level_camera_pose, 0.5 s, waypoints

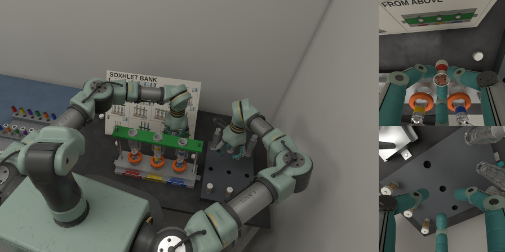R 247 858 647, -1 100 1, 93 0 36, 44, tips 0 -30 146, 26 15 146, -26 15 146. L 28 891 736, 0 100 0, 93 0 36, 19, tips 0 17 146, 16 -9 146, -16 -9 145. Base. Camera 1008, 8 74 67, 99 -10 0
R562714412499600501593500536044t500500500i500500500m500500500 L507723434500600500593500536019t500500500i500500500m500500500 B500500500

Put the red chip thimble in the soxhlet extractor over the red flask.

R562714412499600501593500536043i499500500 L487684429500600500593500536005t500494497i491505496m509505496
